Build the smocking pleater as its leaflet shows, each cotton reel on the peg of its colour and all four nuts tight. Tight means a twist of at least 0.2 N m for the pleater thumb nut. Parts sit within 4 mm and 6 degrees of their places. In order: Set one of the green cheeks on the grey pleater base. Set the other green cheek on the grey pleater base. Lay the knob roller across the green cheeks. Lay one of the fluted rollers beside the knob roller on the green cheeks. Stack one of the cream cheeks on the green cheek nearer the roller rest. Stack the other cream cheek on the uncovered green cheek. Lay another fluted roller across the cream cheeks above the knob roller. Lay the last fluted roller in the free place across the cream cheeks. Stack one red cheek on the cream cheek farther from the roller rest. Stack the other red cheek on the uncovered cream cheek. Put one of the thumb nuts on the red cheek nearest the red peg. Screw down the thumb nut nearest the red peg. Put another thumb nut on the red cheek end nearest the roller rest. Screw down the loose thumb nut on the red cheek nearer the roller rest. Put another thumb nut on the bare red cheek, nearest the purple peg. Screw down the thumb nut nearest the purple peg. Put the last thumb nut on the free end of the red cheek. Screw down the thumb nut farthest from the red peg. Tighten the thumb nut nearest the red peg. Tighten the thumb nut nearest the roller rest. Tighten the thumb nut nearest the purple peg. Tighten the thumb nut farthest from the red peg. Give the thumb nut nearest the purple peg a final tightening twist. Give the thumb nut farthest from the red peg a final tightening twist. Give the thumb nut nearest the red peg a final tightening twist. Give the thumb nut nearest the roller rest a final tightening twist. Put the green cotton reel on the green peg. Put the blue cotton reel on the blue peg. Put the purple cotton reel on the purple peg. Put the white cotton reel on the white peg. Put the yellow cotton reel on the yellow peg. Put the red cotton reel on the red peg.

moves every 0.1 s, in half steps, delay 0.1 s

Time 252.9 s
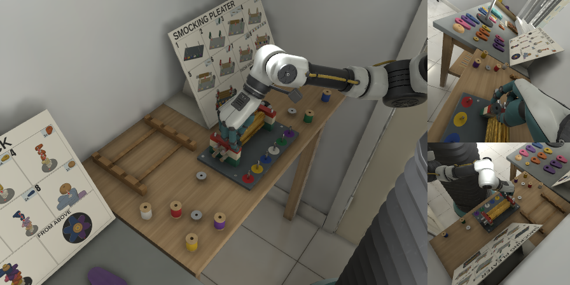C545 R520672421500600500422500438002t501535624i529557625m507545570r490541562l479540556e616630432

Ri494489496
Rt513509498i493489495
Rt513511497
Rt513512496i493488494
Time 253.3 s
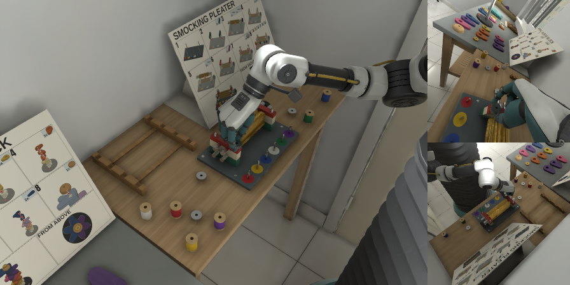C545 R519672421500600500422500438006t504531624i525560626m507545570r490541562l479540556e616630432

Rt513513496
Rt512515495i495486494
Rt510516495i497485495
Ri499485495
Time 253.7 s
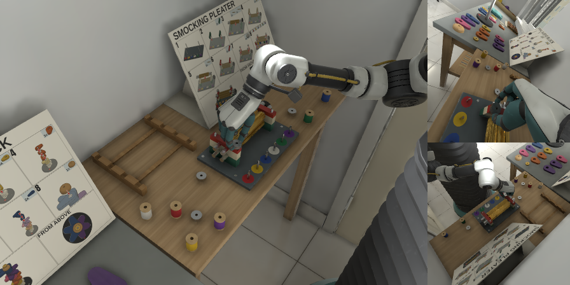C545 R519672421500600500422500438011t512528624i517563625m507545570r490541562l479540556e616630432

Rt501498500i499502500
Rt500495500i500505500
Rt499496500i502504500
Rt494499500i507501500
